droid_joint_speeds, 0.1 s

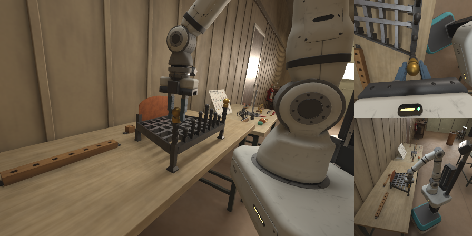R joints 25 2 138 0 40 89, 350 -136 196, 0 0 -100, -91 41 0, 31. Torso joints 511. Base. Camera 339 382 329, 2 -97 -26, -100 -4 7

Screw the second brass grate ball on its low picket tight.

[0.01, 0.01, -0.01, 0.01, 0.00, 2.26, 1.00, 0.000, 0.000, 0.000, 0.00]
